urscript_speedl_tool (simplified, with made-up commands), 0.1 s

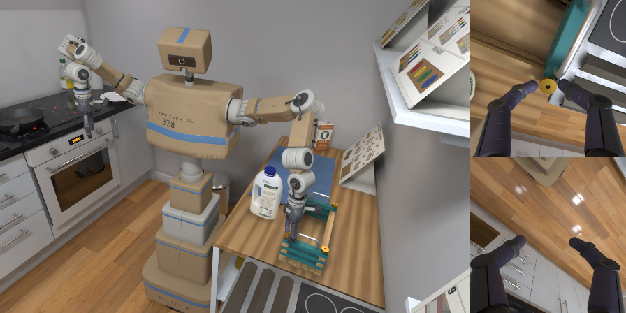R -558 506 1015, 0 100 0, 32 0 -95, 62, tips 0 -40 146, 0 39 147. L 245 707 697, 0 100 0, 0 0 -100, 28, tips 0 23 146, 0 -22 147. Base. Camera 837, 4 50 87, 100 -7 0

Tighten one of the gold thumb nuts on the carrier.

right: speedl(in_tool([0.000, 0.000, 0.000, 0.00, 0.00, 0.00]), a=5)
right: rq_move(130)
right: set_thumb([0.000, 0.000, 0.000])
right: set_index([0.000, 0.000, 0.000])
left: speedl(in_tool([0.000, 0.000, 0.000, 0.00, 0.00, 0.00]), a=5)
left: rq_move(199)
left: set_thumb([0.000, 0.000, 0.000])
left: set_index([0.000, 0.000, 0.000])
set_base([0.000, 0.000, 0.00])
